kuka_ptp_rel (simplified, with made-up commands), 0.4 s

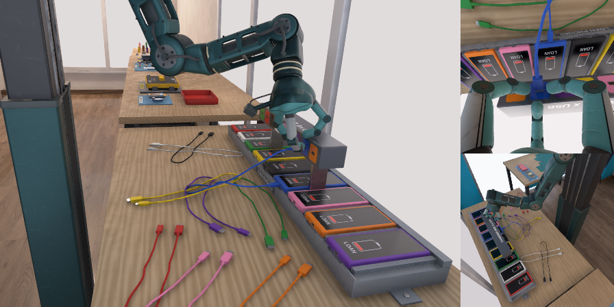R joints 33 18 93 -30 -97 -85, 445 -274 155, 36 -2 -93, 60 77 21, 22, tips 0 -21 136, 22 13 136, -10 6 122. Torso joints 825. Base. Camera 61 -925 412, 29 89 -36, 95 -29 4

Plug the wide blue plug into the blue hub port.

PTP_REL {A1 5.79, A2 -11.88, A3 13.56, A4 8.19, A5 11.65, A6 0.34}
GRIP(46.9)
SET_index({index_x -1.5, index_y -0.6, index_z 0.3})
SET_middle({middle_x -6.4, middle_y 3.0, middle_z 5.0})
SET_base({forward 0.2, left 0.0, turn_left 0.04})
